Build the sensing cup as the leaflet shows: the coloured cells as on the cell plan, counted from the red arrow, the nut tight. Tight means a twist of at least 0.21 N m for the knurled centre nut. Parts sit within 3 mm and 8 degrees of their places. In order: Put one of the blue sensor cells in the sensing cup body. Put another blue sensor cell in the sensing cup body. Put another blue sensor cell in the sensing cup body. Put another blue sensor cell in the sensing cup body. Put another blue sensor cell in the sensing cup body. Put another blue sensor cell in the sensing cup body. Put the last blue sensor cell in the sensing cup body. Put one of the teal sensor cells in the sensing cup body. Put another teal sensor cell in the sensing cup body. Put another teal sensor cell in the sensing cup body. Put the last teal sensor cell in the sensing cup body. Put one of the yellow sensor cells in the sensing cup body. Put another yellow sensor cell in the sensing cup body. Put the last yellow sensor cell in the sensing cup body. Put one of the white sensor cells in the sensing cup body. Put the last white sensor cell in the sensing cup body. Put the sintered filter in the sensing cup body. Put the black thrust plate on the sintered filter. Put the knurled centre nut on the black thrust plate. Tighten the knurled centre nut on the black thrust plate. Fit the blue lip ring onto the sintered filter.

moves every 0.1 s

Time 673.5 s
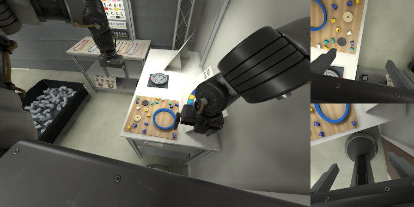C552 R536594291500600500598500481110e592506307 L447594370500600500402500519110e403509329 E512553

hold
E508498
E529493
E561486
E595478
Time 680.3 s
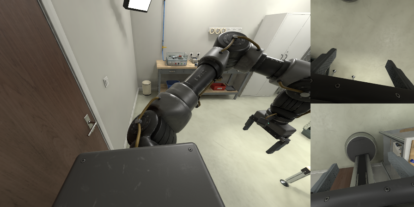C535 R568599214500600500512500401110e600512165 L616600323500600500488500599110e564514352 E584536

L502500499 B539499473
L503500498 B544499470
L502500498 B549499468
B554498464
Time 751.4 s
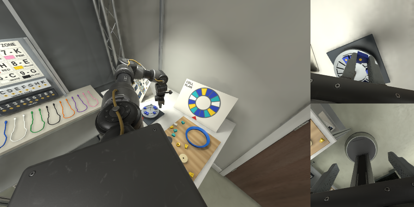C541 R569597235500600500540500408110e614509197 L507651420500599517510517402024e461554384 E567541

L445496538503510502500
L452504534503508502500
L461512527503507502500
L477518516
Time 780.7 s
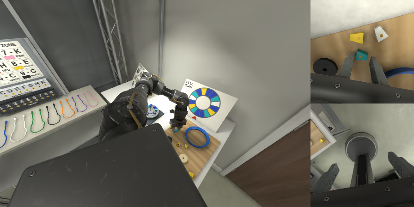C541 R569597235500600500540500408110e614509197 L541671369500600500597500526034e489573383 E567541

L499506500500500500483
hold
hold
hold
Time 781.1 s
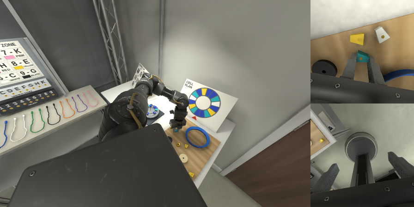C541 R569597235500600500540500408110e614509197 L541673369500600500597500526024e490574383 E567541

L500498500
L500489500
L497478502500498500493
L485470511498489500500
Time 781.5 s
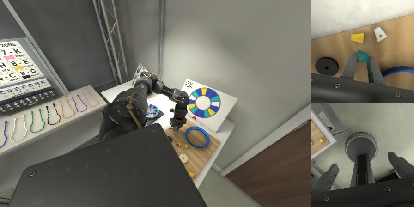C541 R569597235500600500540500408110e614509197 L540668370500600500596500528024e489572383 E567541

L469469521496478500500
L454475531494468501500
L446484536493462502500
L442490539493459503500
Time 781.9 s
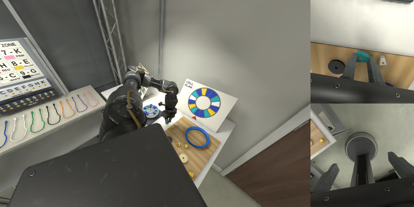C541 R569597235500600500540500408110e614509197 L523659382500600492576505565024e471564385 E567541

L442491540494458504500
L442491540494459506500
L444490539494460506500
L447491536494463506500
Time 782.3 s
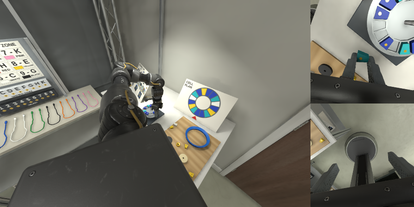C541 R569597235500600500540500408110e614509197 L500655397500599484530516594024e455558383 E567541

L454494532495467506500
L468502522496477505500
L483509512498488503500
L495509504500496501500
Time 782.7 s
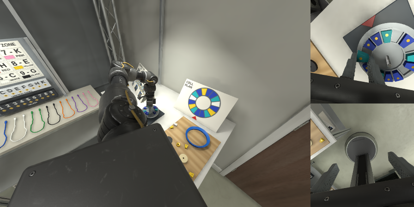C541 R569597235500600500540500408110e614509197 L489657404500598479502521598024e452557381 E567541

hold
L500500499
L499500499500500500500
L499500500
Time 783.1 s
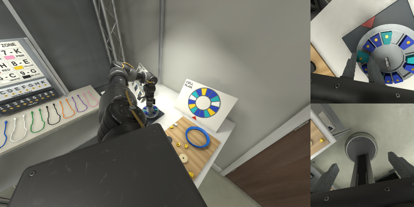C541 R569597235500600500540500408110e614509197 L489657404500598479502521598024e452557382 E567541

hold
hold
L502506500
L501511500
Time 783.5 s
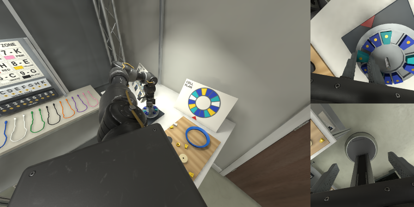C541 R569597235500600500540500408110e614509197 L489659405500598479502521598024e453558382 E567541

L501513500500499500500
L500510500
L500506502501500500500
L499502504502500500500
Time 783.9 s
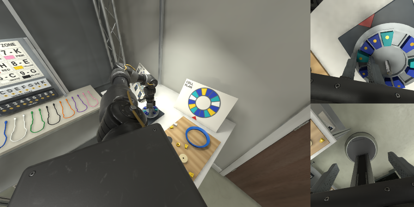C541 R569597235500600500540500408110e614509197 L489662405500598480501520598024e454559382 E567541

L500501504507500500500
L500502502512500500500
L500503500515500500500
L500504500514500499500
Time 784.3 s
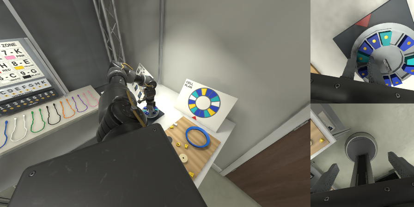C540 R569597235500600500540500408110e614509198 L489663406500600495501505600024e450557382 E567541

L500503500509500499500
hold
hold
hold
L501500500500500500510
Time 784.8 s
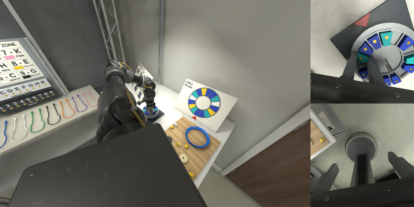C541 R569597235500600500540500408110e614509197 L489663405500600500501500600024e448556380 E567541

L501500500500500500506
hold
L500500500
L500495499
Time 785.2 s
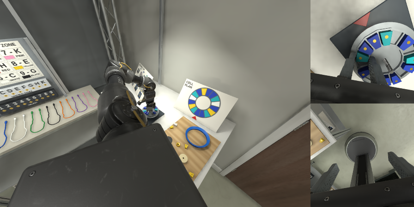C541 R569597235500600500540500408110e614509197 L489663405500600500501500600030e448556380 E567541

L500486498500501500500
L507481488500507500504
L517486470500517500500
L527494453500526500500
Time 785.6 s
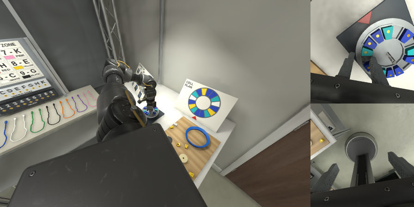C541 R569597235500600500540500408110e614509197 L491659403500600500507500600034e446554380 E567541

L532499444500531501500
L534502442500533501500
L534503442500534500500
L533503441499534500500e533516508
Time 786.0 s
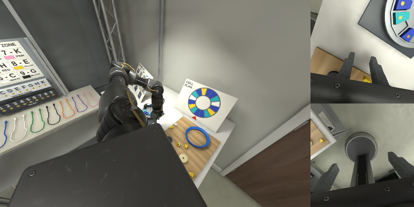C541 R569597235500600500540500408110e614509197 L505658379500600501551500586034e453558382 E567541

L533502441499533500500e540517508
L534502442500533500500
L533504442500533500500
L534503441500533500500
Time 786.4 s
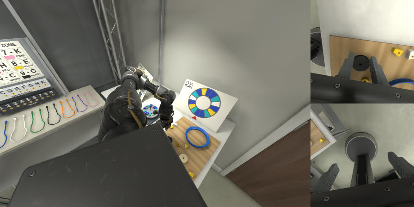C541 R569597235500600500540500408110e614509197 L518660357500600500583500555034e470566384 E567541

L534503441499533500500e573516497
L534503441499533500500e585504492
L534502442500533500500e593495485
L533502442500532500500e595492475
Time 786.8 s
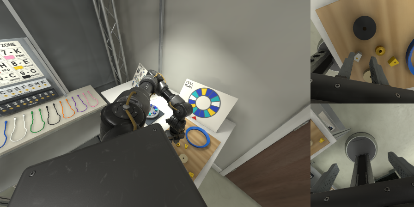C541 R569597235500600500540500408110e614509197 L531661334500600500599500514034e501570382 E567541

L533502442500533500500e592496464
L532502442500533500500e584499458
L532502441500533500500e579498450
L531503444500531500500e568499448
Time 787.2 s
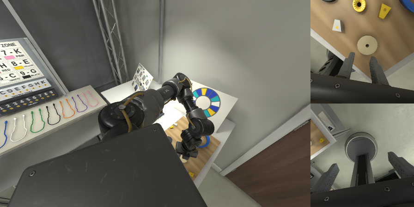C541 R569597235500600500540500408110e614509197 L544662312500600500595500470034e535568367 E567541

L529504450500528500500e553502452
L521506462500521500500
L512510477499513500500
L505511491
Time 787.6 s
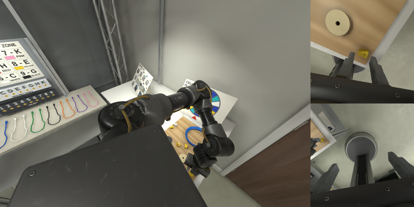C540 R569597235500600500540500408110e614510198 L553664297500600501582500443034e551570352 E567541

hold
L500502500500500500500
L500500500
hold
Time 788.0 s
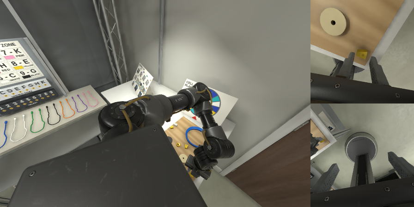C541 R569597235500600500540500408110e614509197 L553666296500600500582500442034e551572351 E567541

hold
hold
hold
L499500500
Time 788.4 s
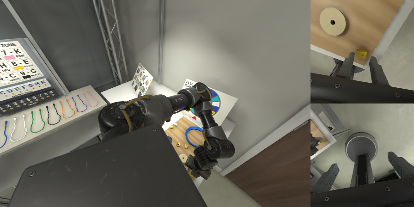C541 R569597235500600500540500408110e614510197 L553666297500600500582500442034e551572352 E567541

hold
hold
L500500500
hold
